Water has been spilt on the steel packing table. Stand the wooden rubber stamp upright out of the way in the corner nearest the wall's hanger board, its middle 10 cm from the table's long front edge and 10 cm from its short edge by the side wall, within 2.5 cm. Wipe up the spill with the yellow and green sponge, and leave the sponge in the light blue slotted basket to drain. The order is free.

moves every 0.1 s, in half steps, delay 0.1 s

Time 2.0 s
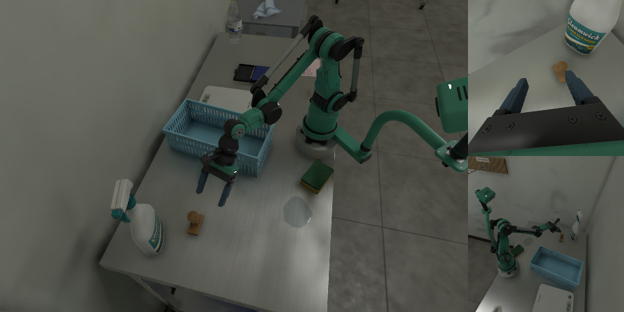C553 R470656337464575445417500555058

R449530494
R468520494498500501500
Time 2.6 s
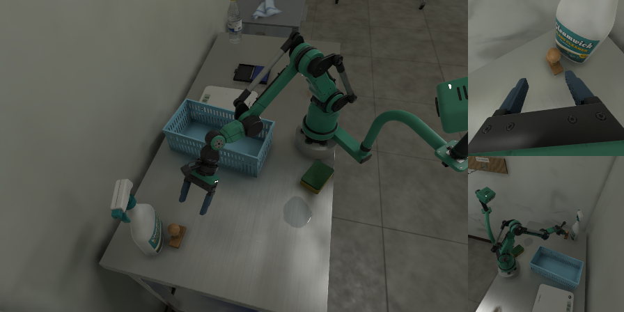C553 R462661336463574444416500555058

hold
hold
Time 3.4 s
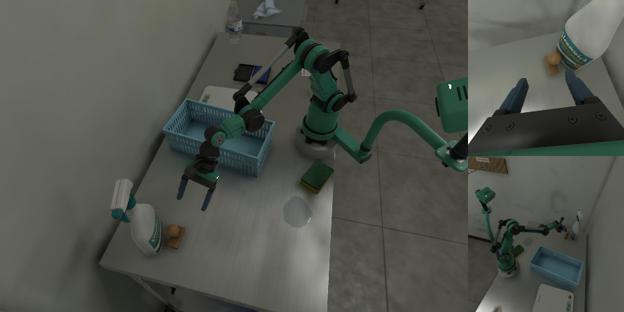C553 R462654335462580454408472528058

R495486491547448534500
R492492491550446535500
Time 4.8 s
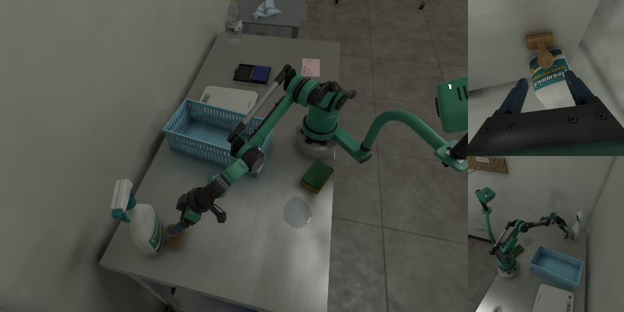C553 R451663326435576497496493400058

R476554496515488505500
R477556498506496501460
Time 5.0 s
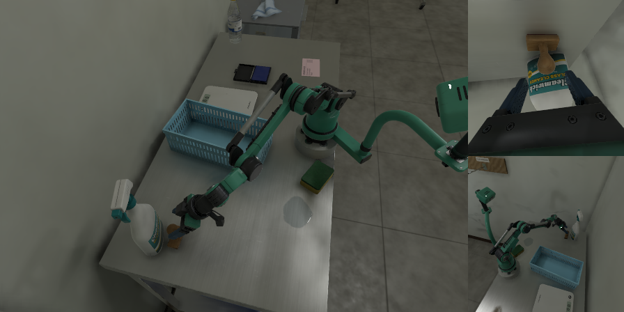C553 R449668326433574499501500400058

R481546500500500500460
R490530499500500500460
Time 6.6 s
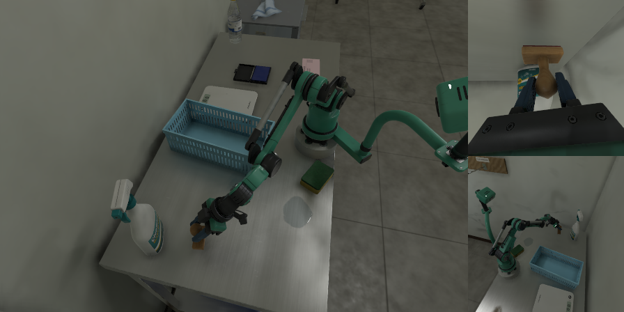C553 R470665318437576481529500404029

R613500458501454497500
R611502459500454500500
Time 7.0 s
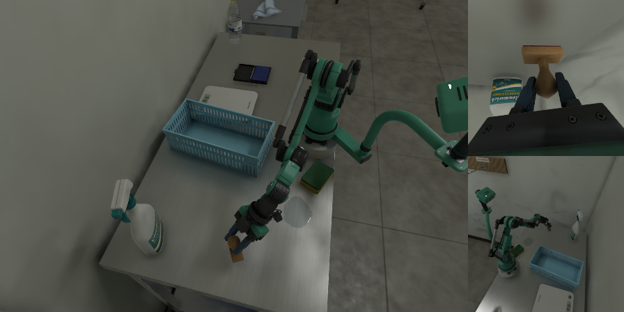C553 R491665310446576464556500417029

R610500458498454501500
R605502461498454501500
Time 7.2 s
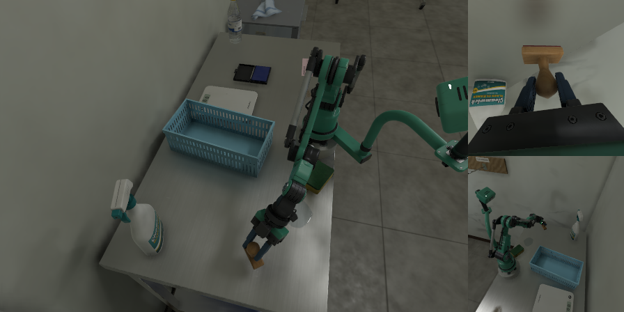C553 R505665305454575453572501430029

R592508466498462501500
R576518474498468501500
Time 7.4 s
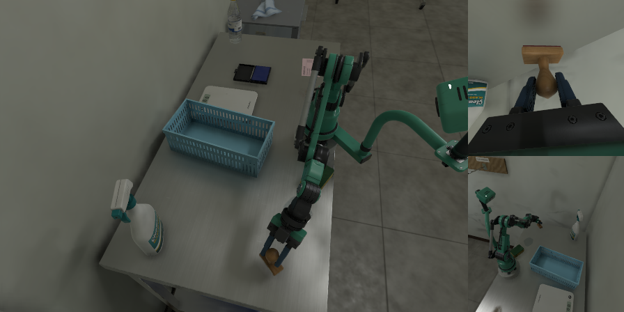C553 R513665302459575448579500439029

R551536483497478499500
R529546489499488498500
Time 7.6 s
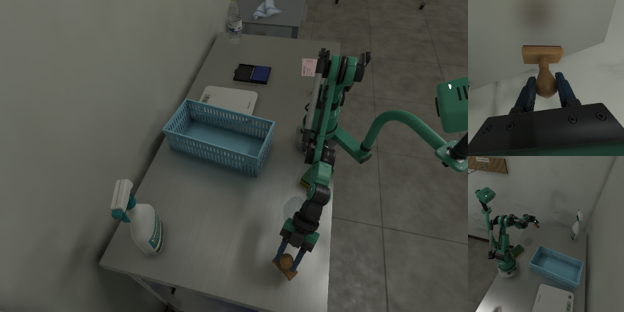C553 R520668300465574443585500447029

R513542494500496500500
R503528498500498500529
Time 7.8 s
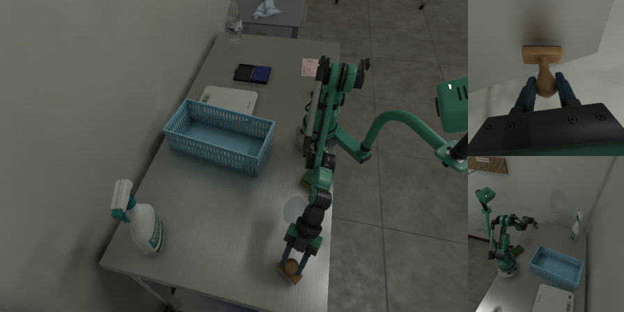C553 R523674299467574442587500450029

R500514500
hold
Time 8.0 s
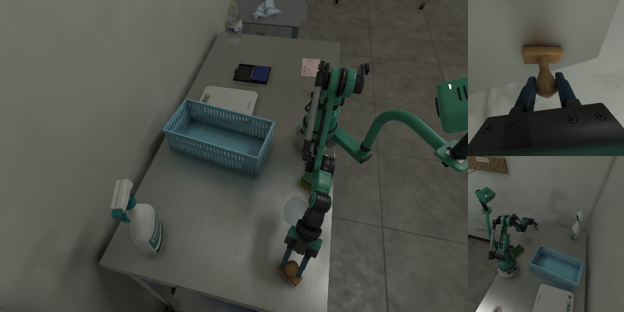C553 R523675299467574442587500451029

hold
R498500501
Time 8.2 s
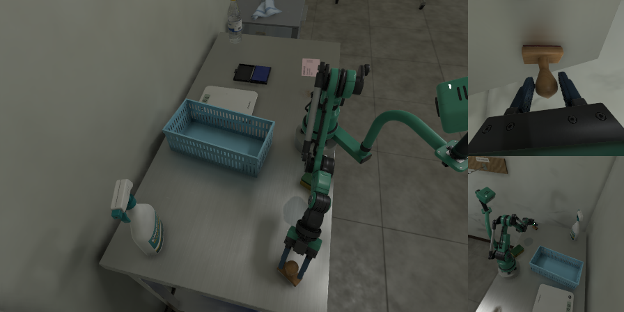C553 R523675299467574442587500451057

hold
hold
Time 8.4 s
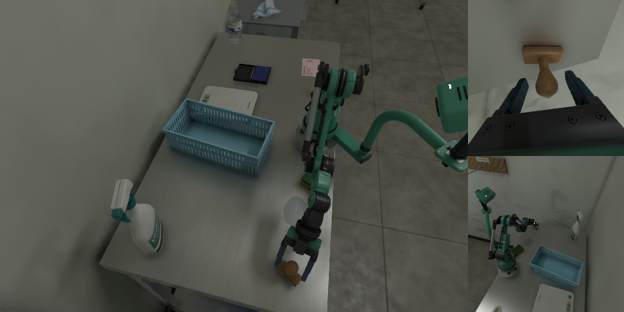C553 R522675299467574442587500451058

hold
R502486503
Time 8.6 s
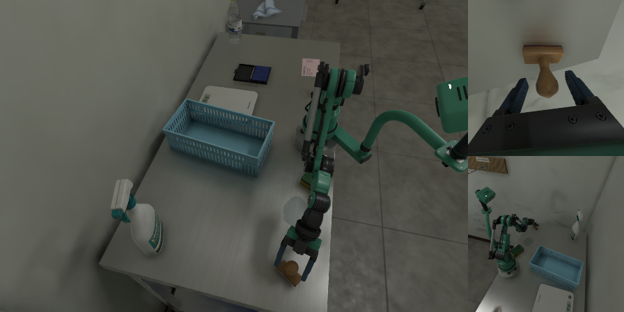C553 R522675299467574442587500451058

R505468509
R512444519
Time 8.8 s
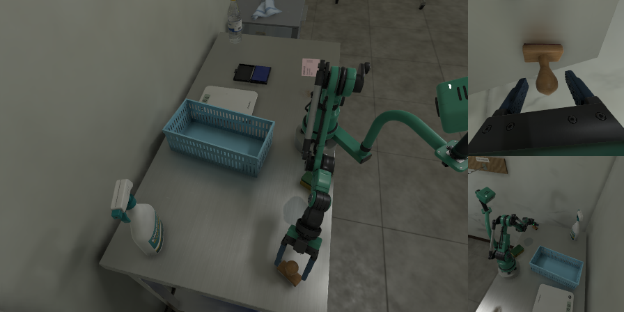C553 R523672300467574442587500451058

R516428530503502498518
R524438554515506491500
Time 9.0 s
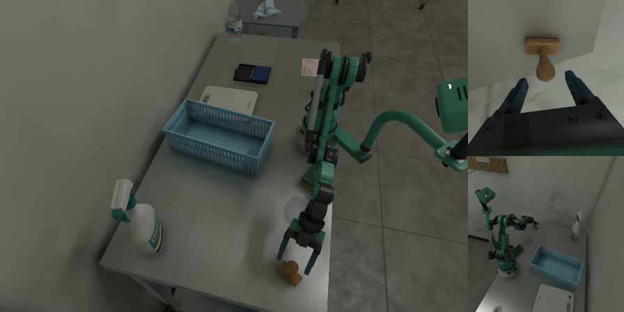C553 R524665303467575443587500450058

R531460577529508482500
R537492594539510476500
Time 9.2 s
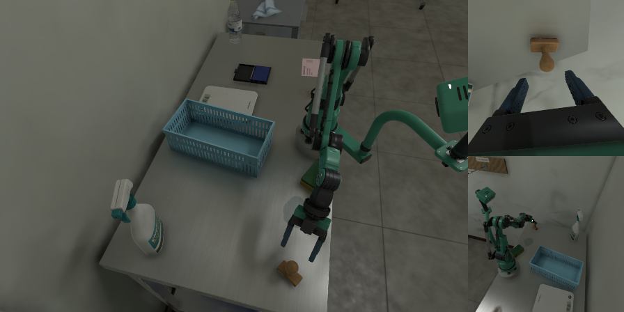C553 R528660310470582451585500448075

R539514605546512472500
R540524607549514469500
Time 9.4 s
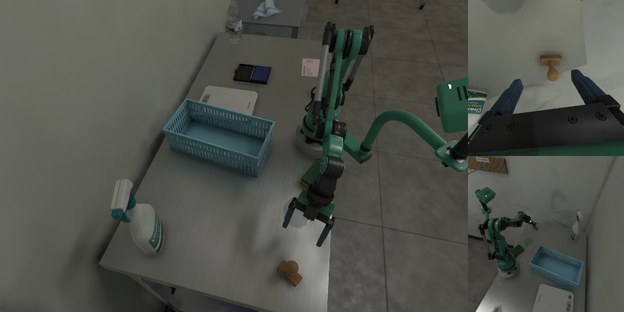C553 R532661321477591466583500444076

R541524609549514469500
R541520609549512469500
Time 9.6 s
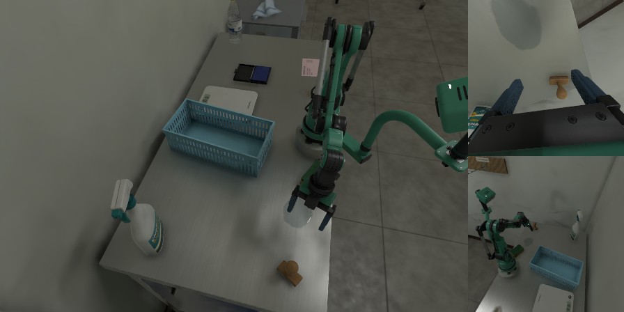C553 R536664333487598484580501440076

R541520609551512468500
R542518606549510469500
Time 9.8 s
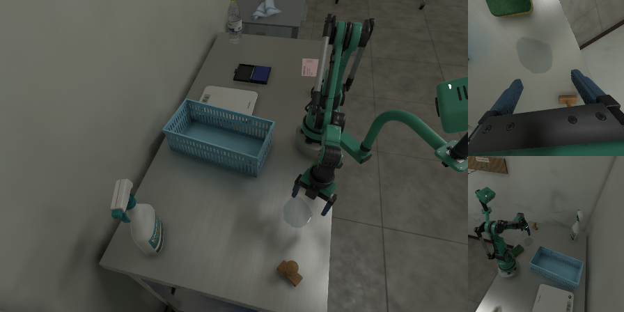C553 R540665341495600498578503438076

R542516601548510471500
R535514587541508475500
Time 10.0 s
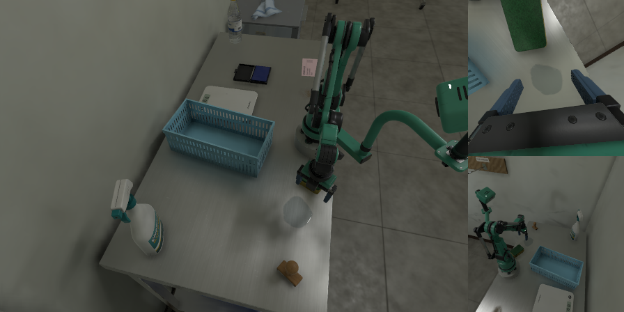C553 R545667355508598519576506435076

R527510570533506477500
R518506548523504484500
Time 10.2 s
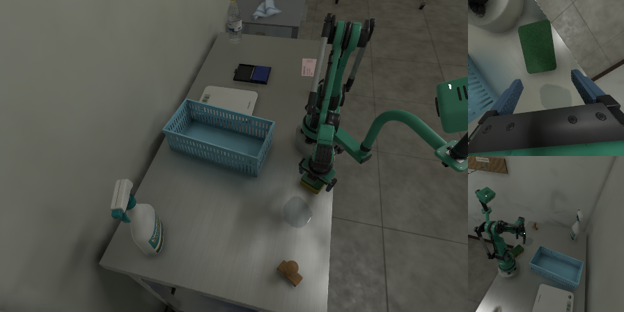C553 R548669362517594530575508434076

R511504529514502492500
R506502513507500496500
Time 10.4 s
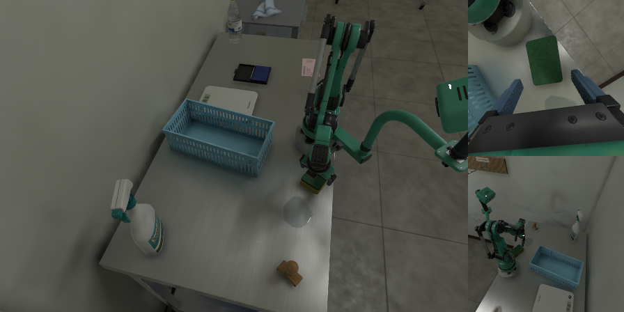C553 R549669365520592534575508434076

hold
hold
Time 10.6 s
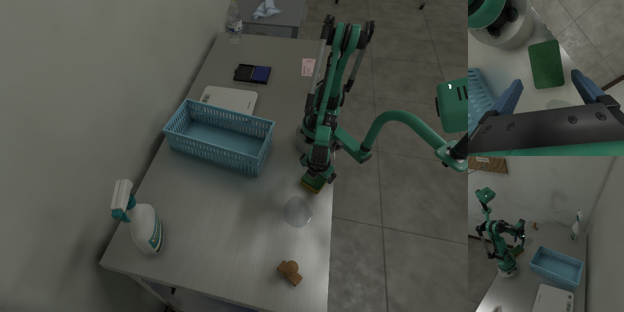C553 R550669366521591536575508434076

R504510502500494500500
R506522506500488500500
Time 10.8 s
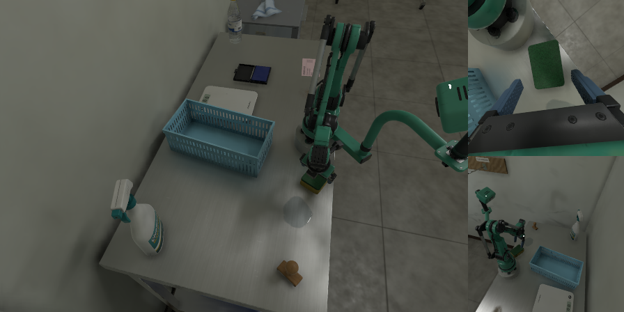C553 R550669366521591536575508435076

R508538509500484500500
R509550511500486500500
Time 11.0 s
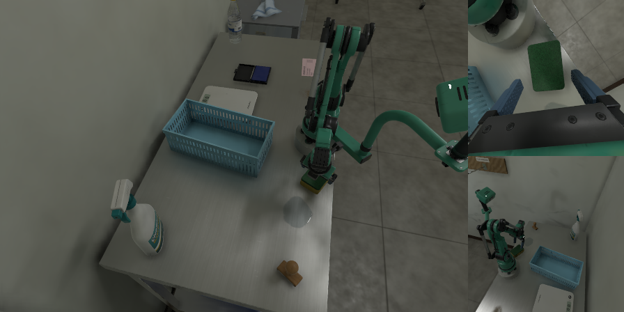C553 R551673367519591537579508440076

R506550510500490500500
R504542510500496500474
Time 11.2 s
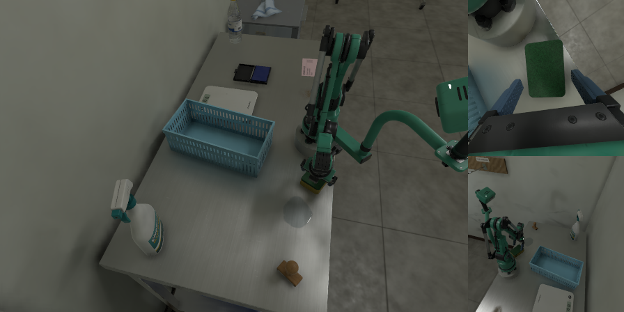C553 R552679369517591538582508443076

R504530507
R502518503
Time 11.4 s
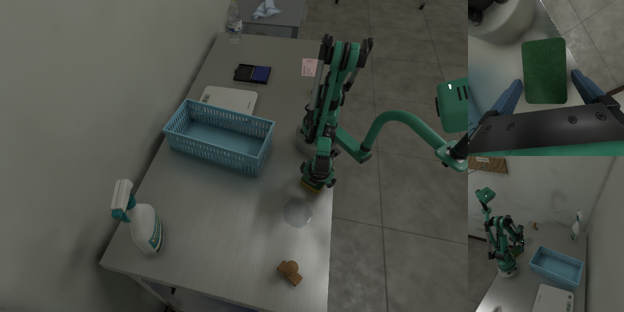C553 R552682369517591538582508443076

R501508502
hold
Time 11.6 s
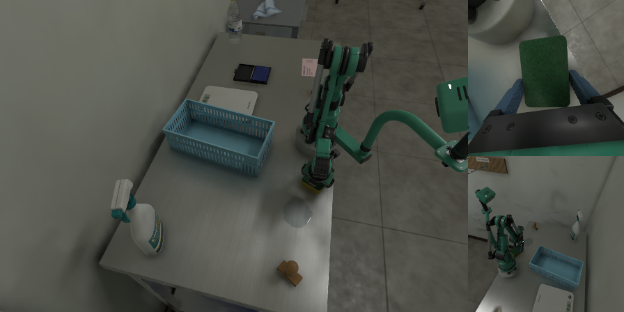C553 R552683370517591538582508443057

R500500500500500500497
hold
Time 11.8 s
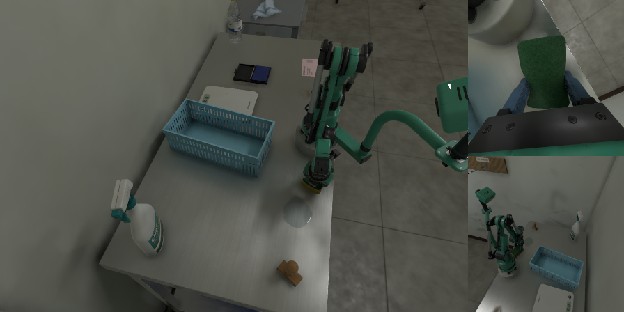C553 R552683370517591538582508443050

hold
R500502500
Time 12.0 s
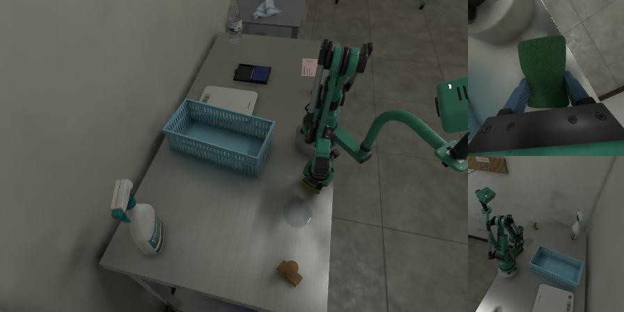C553 R552683370517591538582508443050

hold
hold
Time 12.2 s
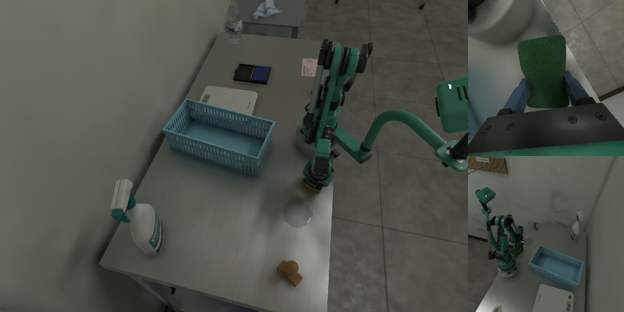C553 R552683370517591538582508443050

hold
R500486500
